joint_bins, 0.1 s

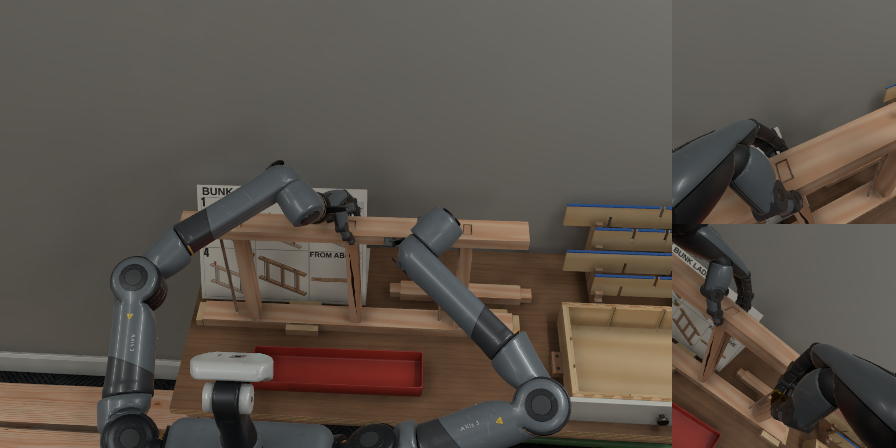R joints 76 99 -48 121 90 -77 46, 544 -294 375, 0 0 -100, 100 0 0, 8, tips 17 31 123, 24 55 124, 6 57 124, -13 42 59. L joints 107 34 -76 64 -92 63 -117, 640 -132 351, 0 -35 -94, -100 1 0, 51, tips 17 -14 123, 27 -81 125, 6 -81 125, -14 -43 56. Torso joints 528. Base. Camera -588 -267 1692, 68 9 -73, 8 -100 -5

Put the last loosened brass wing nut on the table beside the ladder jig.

122 128 125 135 120 135 134 0 128 128 128 128 128 128 128 128 128 128 128 129 128 128 128 128 128 128 128 95 128 128 128 128 128 128 128 128 128 128 128 128 128 128 128 128
